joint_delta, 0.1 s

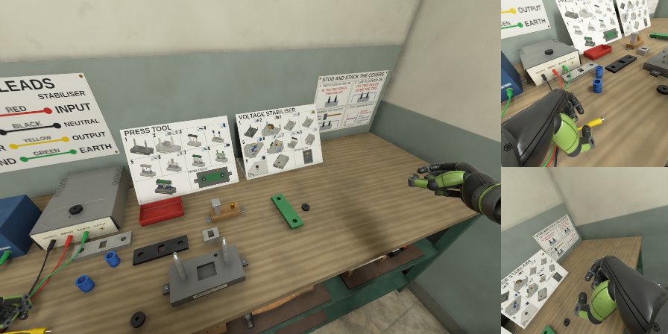R joints 73 90 -67 129 41 -48 131, 500 -329 316, 66 57 -50, 65 -76 -1, 13, tips 17 27 106, 17 67 108, 7 43 74, -10 41 66, -22 39 60. L joints -61 47 55 91 116 -61 -35, 206 543 36, 5 -49 -87, -99 -11 0, 13, tips 17 -27 106, 17 -67 107, 7 -44 74, -10 -40 66, -22 -40 59. Torso joints 467. Base. Camera 107 9 601, 80 7 -59, 9 -100 0

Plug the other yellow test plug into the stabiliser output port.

R500500500500501500500499i500501500m500500500r500500499l500500499 L547474470514451504518500t500500501i500500500m500500499r500500499l500500500 B500500500
